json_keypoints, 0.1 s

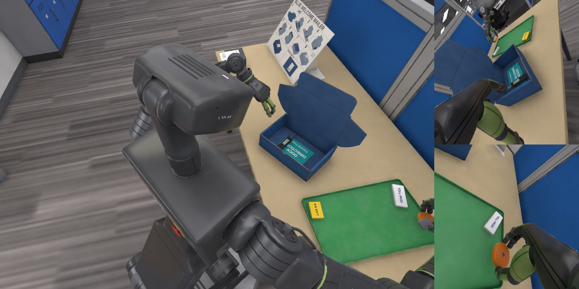R 574 -488 847, 12 -15 -98, 82 57 2, 48, tips 15 13 124, 24 77 125, 6 74 125, -10 42 56, -22 41 51. L 494 202 927, 17 1 -99, -17 98 -2, 96, tips 15 12 123, 23 -106 124, 6 -106 125, -10 -40 66, -22 -39 60. Base. Camera -75 -252 1664, 34 48 -81, 75 -66 -7
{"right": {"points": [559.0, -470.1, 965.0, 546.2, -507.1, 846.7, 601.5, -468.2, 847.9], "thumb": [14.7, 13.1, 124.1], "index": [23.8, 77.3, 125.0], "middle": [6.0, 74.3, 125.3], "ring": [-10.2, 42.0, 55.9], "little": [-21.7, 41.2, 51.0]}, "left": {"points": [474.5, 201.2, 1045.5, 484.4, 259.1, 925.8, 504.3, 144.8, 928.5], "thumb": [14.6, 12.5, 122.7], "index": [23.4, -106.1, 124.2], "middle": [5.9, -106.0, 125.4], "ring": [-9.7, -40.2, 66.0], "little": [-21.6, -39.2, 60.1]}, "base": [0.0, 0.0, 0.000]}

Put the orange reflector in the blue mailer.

{"right": {"points": [553.5, -450.5, 969.4, 548.0, -483.4, 851.1, 589.8, -451.2, 852.0], "thumb": [15.7, 28.0, 122.2], "index": [22.7, 69.1, 123.9], "middle": [6.0, 68.2, 123.9], "ring": [-10.5, 42.2, 55.7], "little": [-21.2, 41.2, 50.8]}, "left": {"points": [474.4, 201.3, 1045.5, 484.3, 259.2, 925.8, 504.2, 144.9, 928.4], "thumb": [14.6, 12.6, 122.7], "index": [23.3, -106.2, 124.4], "middle": [6.0, -106.2, 125.4], "ring": [-9.7, -40.3, 66.4], "little": [-20.9, -38.7, 60.4]}, "base": [0.1, -0.1, 0.000]}
